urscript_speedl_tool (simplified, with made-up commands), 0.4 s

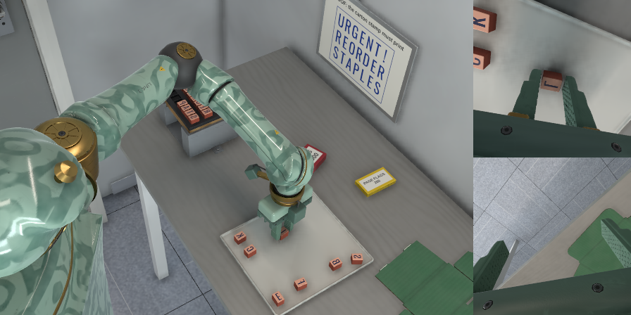R 106 804 143, 0 100 0, 2 0 100, 110. L 103 1040 715, 0 100 -1, 77 1 63, 27. Base. Camera 1066, 0 75 66, 100 0 0

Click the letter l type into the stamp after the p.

right: speedl(in_tool([0.000, 0.000, 0.000, 0.00, 0.00, 0.00]), a=5)
right: rq_move(0)
left: speedl(in_tool([0.000, 0.000, 0.003, 0.00, 0.00, 0.00]), a=5)
left: rq_move(255)
set_base([0.000, 0.000, 0.000])
